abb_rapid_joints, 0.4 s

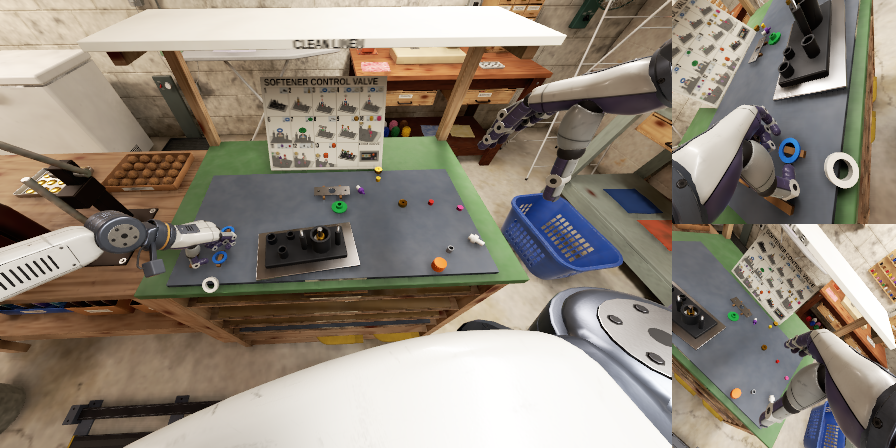R joints 72 111 -23 140 -69 86 -141, 290 -346 1195, 0 0 -100, 100 0 0, 96, tips 15 -12 123, 21 106 124, 4 106 125, -13 107 122, -28 104 102. L joints 85 59 -107 107 96 -36 -24, 500 186 867, 0 0 -100, -42 91 0, 30, tips 15 -16 107, 16 -78 107, 6 -44 74, -10 -40 66, -21 -39 60. Torso joints 692. Base. Head -18 53. Camera 121 -23 1395, 58 -19 -79, -31 -95 0
T_ROB_R: MoveAbsJ [72.4,110.6,-23.0,139.5,-68.5,86.3,-141.4], vmax, fine, tool0;
T_ROB_R: g_MoveTo 96.0;
T_ROB_R: Set_thumb [14.9,-12.0,123.1];
T_ROB_R: Set_index [21.1,105.6,124.2];
T_ROB_R: Set_middle [3.9,106.3,125.3];
T_ROB_R: Set_ring [-12.5,106.7,121.6];
T_ROB_R: Set_little [-28.1,104.4,102.2];
T_ROB_L: MoveAbsJ [85.4,58.7,-107.1,107.0,96.5,-35.7,-24.4], vmax, fine, tool0;
T_ROB_L: g_MoveTo 29.9;
T_ROB_L: Set_thumb [15.4,-15.9,106.9];
T_ROB_L: Set_index [15.9,-77.8,107.4];
T_ROB_L: Set_middle [6.4,-43.9,74.0];
T_ROB_L: Set_ring [-10.0,-39.8,66.4];
T_ROB_L: Set_little [-21.0,-38.7,59.8];
Set_torso [691.7];
Set_base [0.0,0.0,0.0];
Set_head [-17.8,52.6];

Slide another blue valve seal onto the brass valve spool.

T_ROB_L: MoveAbsJ [83.5,57.9,-107.3,106.0,95.6,-34.2,-24.7], vmax, fine, tool0;
T_ROB_L: g_MoveTo 29.8;
T_ROB_L: Set_thumb [15.1,-15.5,106.8];
T_ROB_L: Set_index [15.7,-78.4,107.4];
T_ROB_L: Set_middle [6.4,-43.9,74.1];
T_ROB_L: Set_ring [-10.1,-39.8,66.0];
T_ROB_L: Set_little [-20.7,-38.6,59.9];
